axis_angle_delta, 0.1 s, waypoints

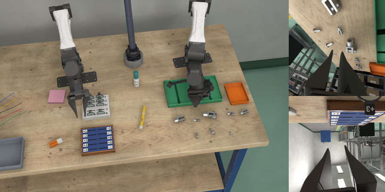R 358 -292 107, 88 5 -48, -13 98 -14, 32. L 400 209 97, 46 22 -86, -74 63 -23, 17. Camera 1292 -172 1394, -60 10 -79, 20 98 -2

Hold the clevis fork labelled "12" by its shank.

left position: 0.2 1.6 -1.6; rotation: 0.39 0.30 0.87 12.7; gripper: 4.6
